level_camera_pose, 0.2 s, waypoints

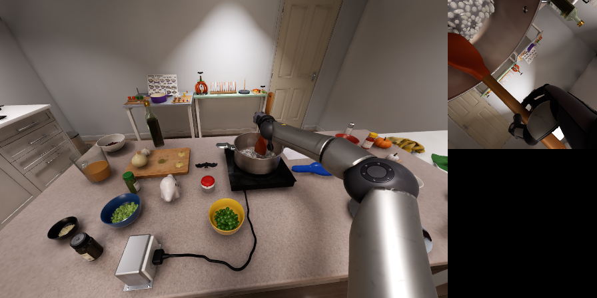R 197 284 639, 65 18 74, -75 1 66, 7, tips 15 25 91, 15 52 91, 5 38 53, -8 37 47. Base. Head -6 35. Camera 1464, 0 58 81, 100 0 0
R549571410565518574425501566007t500500500i500500500m500500500r500500500 B500500500 E500500

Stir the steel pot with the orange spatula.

R555571405565518574425501566000t501523487i506477482
